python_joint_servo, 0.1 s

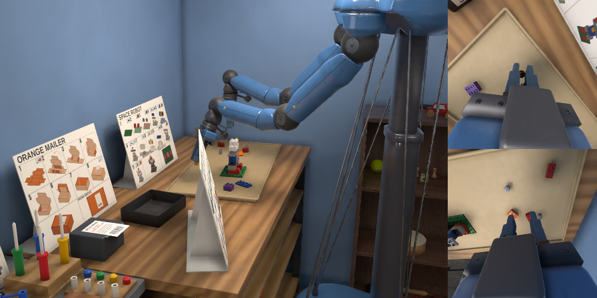R joints 26 35 73 0 -108 -24, 579 -455 145, 0 0 -100, -2 -100 0, 30. L joints -30 37 59 -23 -84 64, 655 -15 110, 37 24 -90, 55 -83 0, 14. Torso joints 736. Base. Camera 251 1839 706, 15 -95 -28, -99 -16 0
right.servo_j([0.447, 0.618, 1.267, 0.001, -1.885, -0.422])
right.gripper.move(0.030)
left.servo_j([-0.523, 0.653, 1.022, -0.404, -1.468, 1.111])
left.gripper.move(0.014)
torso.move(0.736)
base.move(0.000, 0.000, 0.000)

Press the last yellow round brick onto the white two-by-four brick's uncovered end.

right.servo_j([0.446, 0.617, 1.269, 0.000, -1.885, -0.421])
left.servo_j([-0.632, 0.705, 1.002, -0.452, -1.675, 1.479])
left.gripper.move(0.000)
